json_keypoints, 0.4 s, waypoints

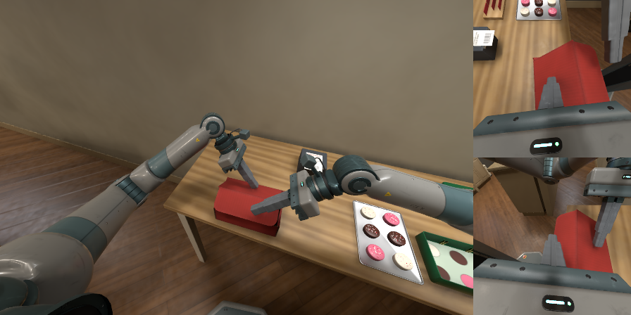R 402 1 206, -10 77 -63, 96 -8 -26, 0. L 531 16 152, -17 -56 -81, -99 12 12, 0. Base. Camera 137 13 666, 71 12 -70, 17 -99 0
{"right": {"points": [414.7, -91.9, 280.9, 392.6, 1.6, 208.3, 411.9, 0.0, 203.2]}, "left": {"points": [551.3, 83.8, 249.3, 521.6, 17.6, 153.2, 541.3, 15.3, 150.8]}, "base": [0.0, 0.0, 0.000]}

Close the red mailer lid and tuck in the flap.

{"right": {"points": [395.7, -58.4, 241.1, 369.8, 37.6, 173.2, 388.5, 35.3, 165.9]}, "left": {"points": [552.1, 83.7, 248.1, 521.2, 17.8, 152.1, 540.9, 15.4, 149.5]}, "base": [0.3, -0.4, 0.001]}
